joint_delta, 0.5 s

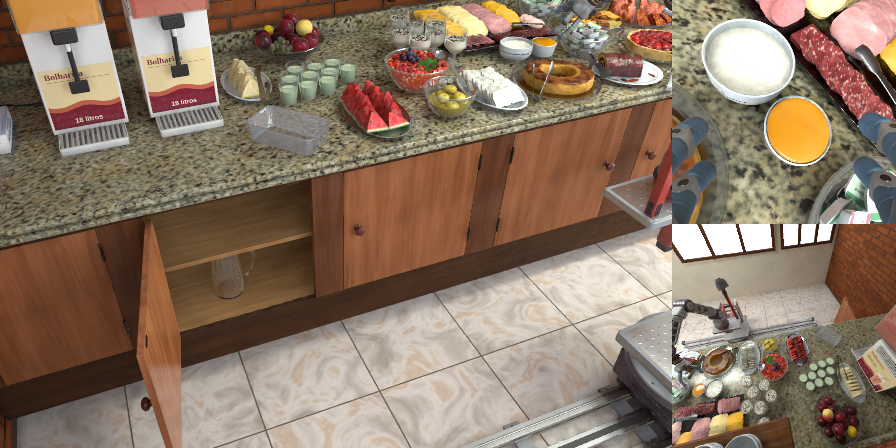R joints 13 30 77 35 44 6, 1069 -64 1034, 59 28 -76, 69 -67 29, 109, tips 18 -63 147, 18 62 147, -18 62 147, -18 -63 146. Torso joints 274. Base. Camera -733 1656 1883, 72 -31 -62, -40 -92 -1

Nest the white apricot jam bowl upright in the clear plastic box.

R506519482502489496499t500501500i500500500m500500500r500500500 B500500500
